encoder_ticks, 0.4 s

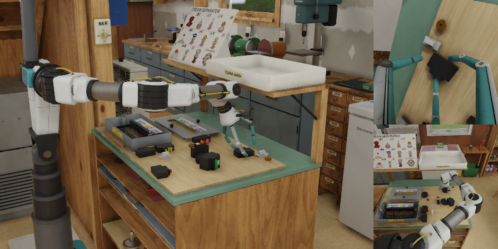R joints 94 56 -98 73 -100 58 27, 741 -394 910, 47 -5 -88, -88 10 -47, 73, tips 0 -44 200, 37 21 200, -37 22 200. Torso joints 333. Base. Camera -300 -1802 1558, 46 84 -30, 88 -48 -1
3119,2690,936,2881,907,2711,2361,73,0,-44,200,37,21,200,-37,22,200,333,0,0,2048

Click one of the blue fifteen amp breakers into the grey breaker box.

3117,2692,935,2887,904,2710,2368,45,0,-31,197,21,12,197,-22,13,197,333,0,0,2048
